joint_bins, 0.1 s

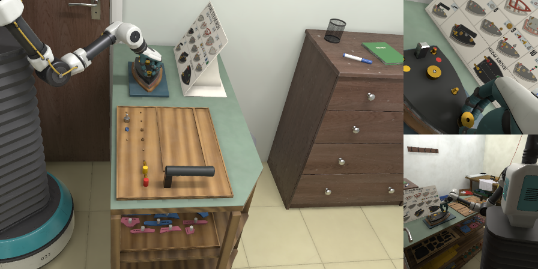R joints 20 9 92 1 -75 14, 547 -307 76, 0 1 -100, 97 -24 0, 16, tips 14 31 125, 24 63 126, 6 61 125, -10 43 56, -22 42 51. Torso joints 405. Base. Camera -529 -1423 979, 64 47 -61, 67 -73 13

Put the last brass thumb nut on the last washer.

132 121 119 105 123 158 2 128 128 128 128 128 128 128 128 128 128 128 128 128 128 128 128 128 128 128
